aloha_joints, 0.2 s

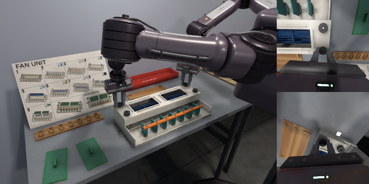R joints 114 20 -125 107 -58 14 -114, 439 -76 99, 0 0 -100, -95 -32 0, 24. L joints 104 52 -116 92 -74 8 114, 508 313 98, 0 0 -100, 25 97 0, 24. Torso joints 704. Base. Camera -76 700 569, 66 -56 -51, -65 -76 1
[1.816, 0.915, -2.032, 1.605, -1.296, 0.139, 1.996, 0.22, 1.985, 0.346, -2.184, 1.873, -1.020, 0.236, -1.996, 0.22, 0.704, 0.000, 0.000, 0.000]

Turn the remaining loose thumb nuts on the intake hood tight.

[1.862, 0.896, -2.101, 1.607, -1.262, 0.171, 1.535, 0.00, 1.928, 0.379, -2.114, 1.864, -1.092, 0.199, -1.546, 0.00, 0.704, 0.000, 0.000, 0.000]
